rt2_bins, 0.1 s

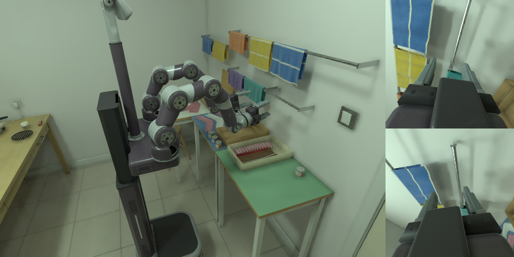R 643 -80 387, 97 18 18, 18 3 -98, 65. L 637 97 381, 97 -15 17, 16 -5 -99, 65. Base. Camera -16 -1033 927, 21 84 -50, 96 -28 -6

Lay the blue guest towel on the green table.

0 134 128 136 129 115 128 79 135 128 135 128 115 129 79 128 128 128
